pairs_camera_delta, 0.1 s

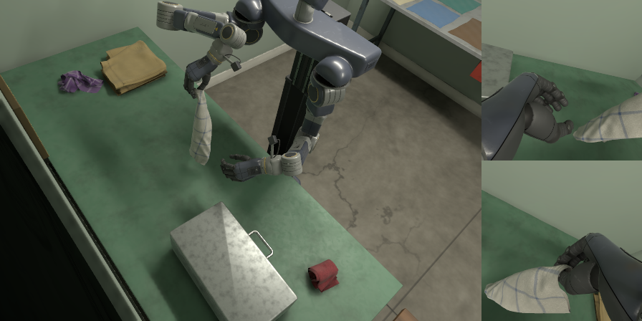R -156 -238 1233, -18 61 77, -89 23 -39, 0, tips 16 48 121, 22 58 126, 4 53 123, -13 51 122, -28 53 109. L -45 -3 1266, -63 -29 72, 74 -50 45, 24, tips 15 -27 125, 21 -66 126, 4 -66 126, -13 -67 122, -27 -69 109. Base. Camera 2041, 10 -59 -80

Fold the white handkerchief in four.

R: position x=-2 y=+3 z=-1 rotation rx=-0.6 ry=+2.0 rz=+0.9 thumb thumb_x=+3 thumb_y=+19 thumb_z=-10 index index_x=-2 index_y=-18 index_z=-8 middle middle_x=+0 middle_y=-4 middle_z=-2 ring ring_x=+0 ring_y=+1 ring_z=+0 little little_x=+0 little_y=+1 little_z=+0 | L: position x=+1 y=-1 z=-1 rotation rx=+0.5 ry=-0.8 rz=-0.6 grip=+1 thumb thumb_x=+0 thumb_y=+0 thumb_z=+0 index index_x=+0 index_y=+0 index_z=+0 middle middle_x=+0 middle_y=+0 middle_z=+0 ring ring_x=+0 ring_y=+0 ring_z=+0 little little_x=+0 little_y=+0 little_z=+0 | base forward=+0 left=+0 turn_left=+0.0
